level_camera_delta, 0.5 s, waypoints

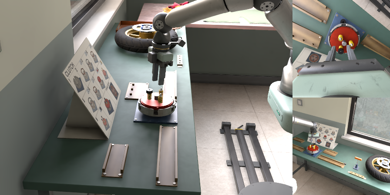R 55 560 1291, -5 100 -3, 50 0 -87, 35. Base. Camera 700, 1 44 90, 100 -2 0

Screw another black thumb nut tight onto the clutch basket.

R531506513506401512500 B500500500
